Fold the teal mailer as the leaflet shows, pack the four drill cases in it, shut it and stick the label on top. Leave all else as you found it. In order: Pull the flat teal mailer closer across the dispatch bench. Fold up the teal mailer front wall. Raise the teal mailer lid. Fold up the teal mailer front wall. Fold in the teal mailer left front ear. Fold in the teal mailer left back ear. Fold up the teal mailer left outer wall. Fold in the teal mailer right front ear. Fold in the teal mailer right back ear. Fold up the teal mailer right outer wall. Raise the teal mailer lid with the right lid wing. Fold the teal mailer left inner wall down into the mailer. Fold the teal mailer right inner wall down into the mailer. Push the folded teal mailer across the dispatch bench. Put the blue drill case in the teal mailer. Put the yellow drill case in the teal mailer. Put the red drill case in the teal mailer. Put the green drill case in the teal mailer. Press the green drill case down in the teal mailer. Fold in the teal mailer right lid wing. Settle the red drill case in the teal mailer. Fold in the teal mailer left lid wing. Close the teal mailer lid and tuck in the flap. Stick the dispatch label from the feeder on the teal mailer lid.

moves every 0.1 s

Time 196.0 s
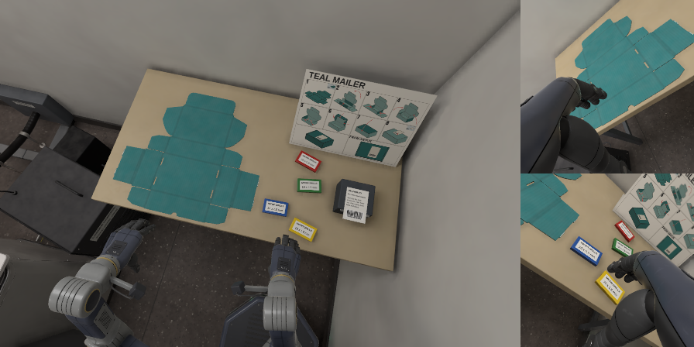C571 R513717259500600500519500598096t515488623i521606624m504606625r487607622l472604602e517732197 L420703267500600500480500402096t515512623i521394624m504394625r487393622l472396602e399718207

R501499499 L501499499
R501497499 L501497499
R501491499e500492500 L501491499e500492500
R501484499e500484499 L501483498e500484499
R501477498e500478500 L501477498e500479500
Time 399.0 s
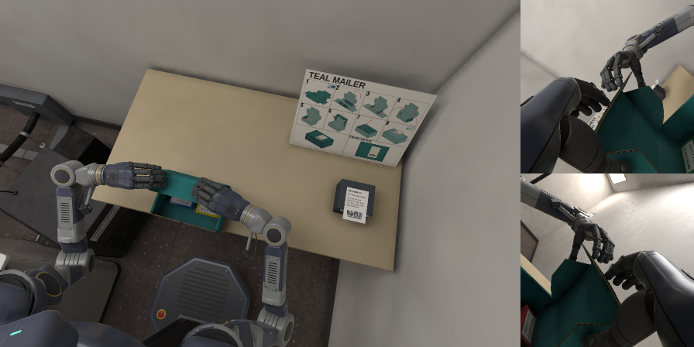C571 R462707304446563556429430508078t515498624i521591625m504591625r488591621l473593608e510733212 L421707315575563521434569529079t515503624i521408626m504409625r487407621l472407608e356735254

R499513485507500497500t500511501m500498500r500495500l500495502 L494513487508500498500i500504500m500505500l500506501
R499514486507499498500 L494513487507500498500i500504500m500505500r500505500
R498514486507499498500t501510501i500496500m500499500r500496500l500494501 L495513487507500498500i500505500m500505500r500505500l500503500
R497513486507500498500i500494500m500498500r500496500l500496500 L495513487507501498500t501500500i500505500
R497513486508500497500i500494500 L495514487507501498500t501490501i500503500m500501500r500504500l500503500
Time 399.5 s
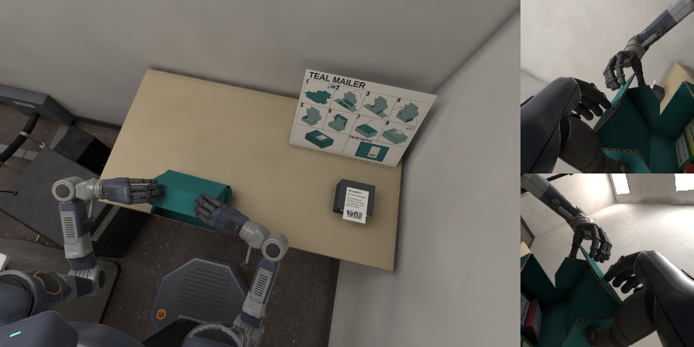C571 R462714297448557564426433499067t514506625i521588625m504588625r488585621l473586610e486740206 L419713309577556529437567538073t514503624i521414625m504416625r487415621l473414609e365739242

R497514487508500497500t501505500i500494500m500498500r500498500l500499500 L496515488508500498500i500501500
R496515488508500497500m500498500r500498500l500498500e441496514 L497515489508500499500t501490501i500502500m500501500r500503500l500503500
R496517489507499497500t501505500i500495500m500497500r500497500e460493505 L497515489508500499500t501494500i500504500m500502499r500503500l500502500
R497516489506499498500m500497500l500497500e473493500 L499515489508500498500i500506500m500504499l500502500
R499510492504500499500t502505500i500496500m500497500r500497500 L500509493t501496500r500502500l500502500
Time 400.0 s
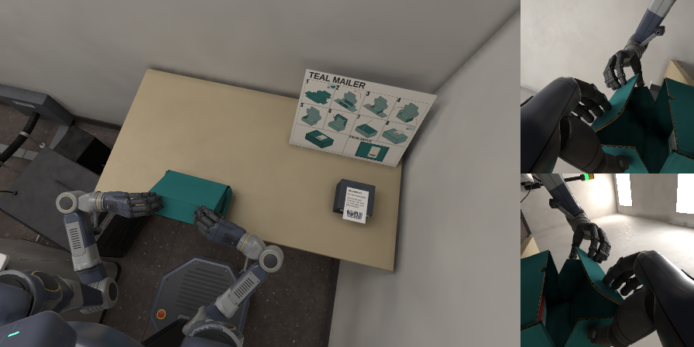C571 R460722291450547573423437488058t514510625i521582625m504584625r488581621l473583609e457737211 L417722303580547538440563549062t514494625i521417625m504418625r488420621l473418609e376740232

Rt502505499i500496500l500497500 Lt501495500i500504500m500505500r500503500l500503500
Rt502506499i499496500m500497500r500497500l500497500 Lt501494500i500504500r500503500l500503500
Rm500497500r500497500l500497500 Lm500505500r500503500l500503500
Rt501506500i500496500m500496500r500496500l500497500 Lt501494500i500504500m501506500r500503500l500503500
Rt501506500i500496500r500499500 Lt500494500r500501500
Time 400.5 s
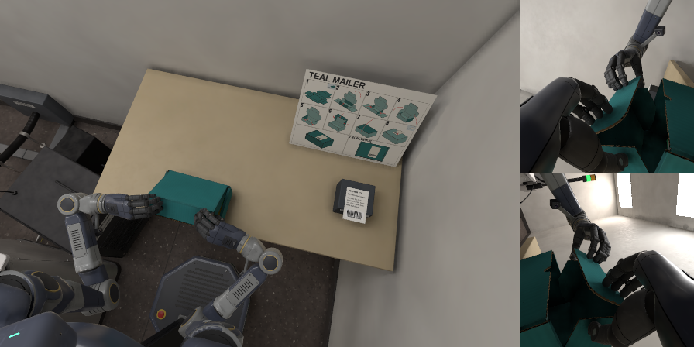C571 R460723290451546574423438487051t515514624i521579625m504581625r488577622l473578609e455737210 L417723302580546538440562550056t515491625i521422626m504420625r488423622l473423609e376740231

R500501500t501506500m500496500l500498500 Lt500494500i500503500r500501500l500503500
R500501500i500497500m500496500r500499500l499497500 Lt501493499m500506499
Rt500504500r500499500 Lt501493499i500503499m500507499l500503500
Rt500503500i500499500l500498500
Rt500502500i500501500 Lt500498500i500501500
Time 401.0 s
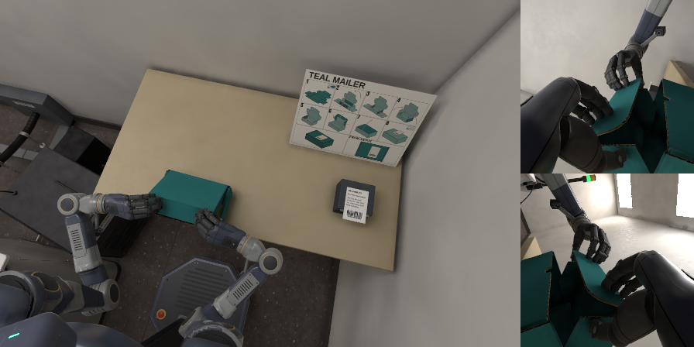C571 R460723290451546574423438487046t515516624i521575625m504580626r488577622l472574609e455737210 L417723302580546538440562550047t515486624i521426625m504422626r488424622l473427609e376740231

Rt500501500 Lt500499500i500498500m500505499
R504497499m500498500 L496497501t500501500m500504499l499499500
R514490496t501500500i500499500m500501500r500501500e524506495 L486490503t501503500i500494500m500498500r500496500l499494501
R526484492t500499500i500501500m500502500r500502500l500502500 L474484506i500493500m500494500r500493500l500489501
R537484489t500497500i500501500m500504500r500503500l500503500 L464484509t500507500i500489500m500488500r500488500l500485499
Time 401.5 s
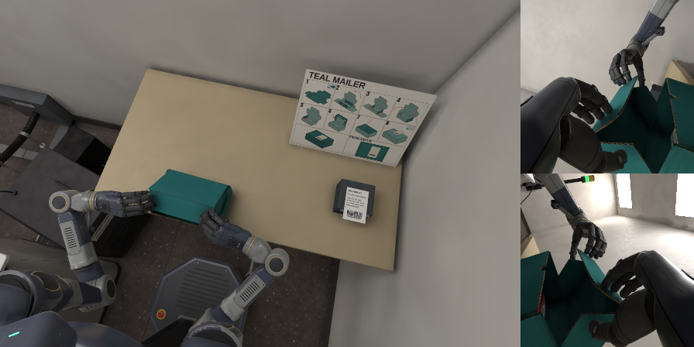C571 R466719289451547573423438487048t515516624i521577626m504580626r488578622l473574609e465739209 L410719304580547538440562550053t515489624i521420625m504421625r488420622l472420610e371740235

R544485487500500500500t500495500i500503500m500505500r500504500l500505500 L457486510
R547486486t500493500i500507500m500506500r500507500l500509500 L454486511e465493521
R540489488t500492500i500510500m500506500r500509500l500510500 L461488510
R520494493t500494500m500503500 L479494505l500499500
R505498497
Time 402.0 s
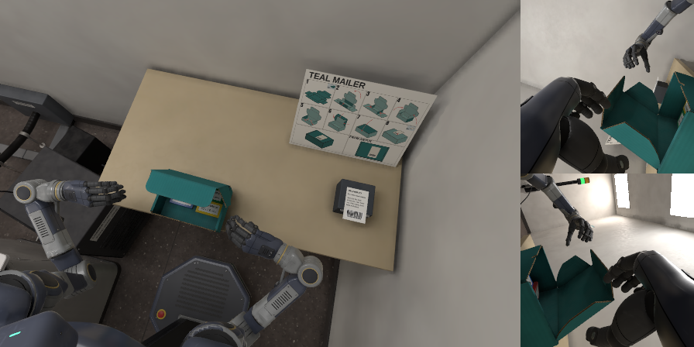C571 R486713283451547573423438487065t515508625i521586626m504588626r488587622l473586609e486740207 L390713310580547538440562550067t515494624i521413625m504412625r487412622l472410609e357738244

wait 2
Rl500501500
hold
Rl500501500
Rl500502500 L501500498
hold
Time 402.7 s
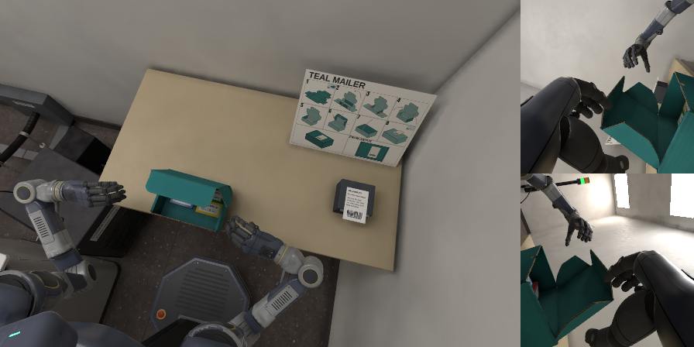C571 R486713283451547573423438487068t515505624i521588626m504588626r488589622l472590609e486740207 L390713309580547538440562550067t515495624i521413625m504412625r487412622l472409609e357738244

hold
R498491508494500502500t500497500i500503500m500503500r500503500l500504499 L507491506494500502500t500501500i500498500m500498500r500499500l500499500
R496483517487500503500t500495500i500504500m500505500r500505500l499506498 L514482513488501504500t500503500i500497500m500497500r500497500l500498499
R496480519485500504500t500494500i500506500m500506500r500506500l499506498 L517479515486501504500t500507500i500493500m500493500r500493500l500495498
R496480519486501504500 L518480514485500503500t500502500i500497500m500498500r500497500l500498499
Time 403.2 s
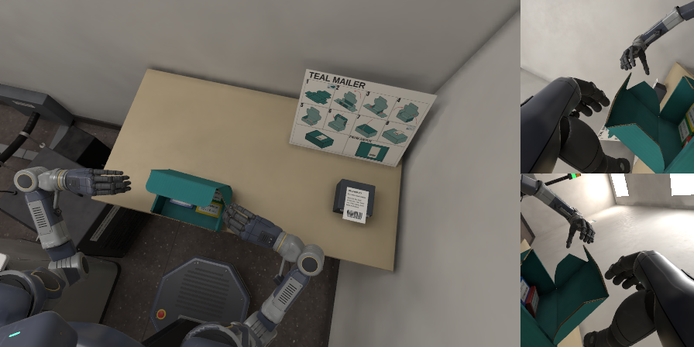C571 R485708289448556565425434498077t515501625i521593626m504593626r488593622l472595607e499737207 L395707314578556529437566541075t515498624i521409625m504409625r487408622l473408608e352735251

R491483519487501504500t500495500i500505500m500505500r500505500l500504498 L521482512486500503500t500506500i500494500m500494500r500494500l499493497
R485486519489501504500e527489510 L524486509489500503500m500495500
R481494516494501502500 L525495503494499502500
R478502511498500501500 L526503498498499500500
R475505509 L526505495l500498499
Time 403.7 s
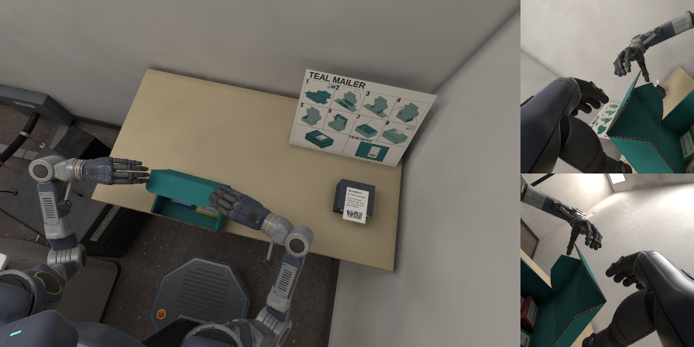C571 R475704299446564555428431510087t515496625i521598626m504598626r488598622l473596607e510733212 L410703317575563519434570529087t514504624i521403625m504402625r487402622l472403606e350732258

R477505508 L523505495
R486503505 L514503496
hold
L500500499
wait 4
L499499499
hold
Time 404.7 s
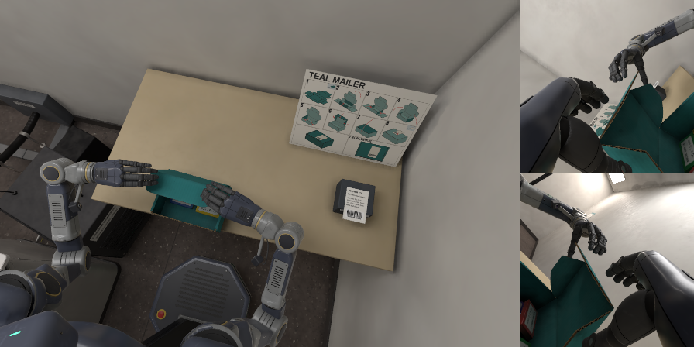C571 R470705301446563555429431510087t515496625i521598626m504598626r488598622l473596607e507734213 L415704317575563520434570529087t514504624i521403625m504402625r487402622l473403606e353734257

hold
hold
R493502501t500503500i500499500r500498500l500501500 L508502497t501498500i500501500m500502500r500501500l500499500
R488504503t500512502i500495501m500498500 L514503496e502501498
R487502503t500504501i500498501m500499500 L513502497r500501500
R489500503t500505500i500497500m500498499r500496500l500497501 L508500498
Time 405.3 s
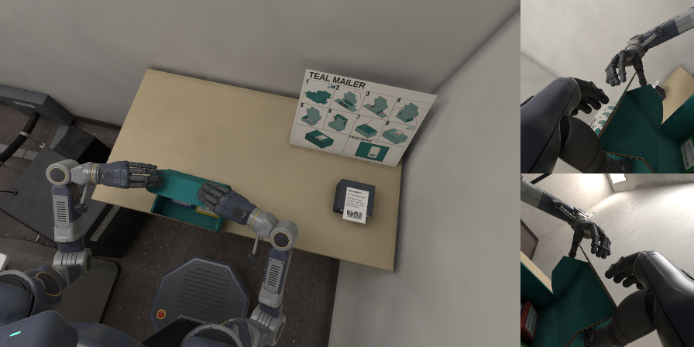C571 R466706303446563555428431510078t515502626i521595626m504596626r488596622l473597606e506735214 L419705316575563520434570529084t515503624i521404625m504404625r487403622l473403606e354734256

R490499504i500499500m500499500 L506499499499501500500
R491499504499500500500 L505499500
R491498504t500495499i500503499r500503500l500502499 L504499500499500500500t500499501
R491498503t500494499l500503499 L504499500
R495499501500500501500t500494499 L503499499
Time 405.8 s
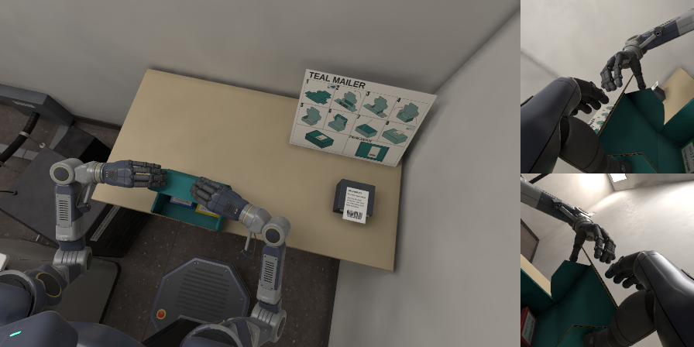C571 R461705305446564554428431510083t515498624i521595626m504596626r488596622l473596606e507734216 L422705316575564518434570528085t515503624i521404625m504404625r487403622l473402606e354734257

R498500500 L501500499500500500500
Lt500498500
hold
R500501498t500503501i500495500m500496500r500496500l500498501 L500500499t500500501i500506500m500505500r500504500l500501501
R502505494503500499500r500495500l500497501 L497505495503500499500t500501500r500505500l500506503
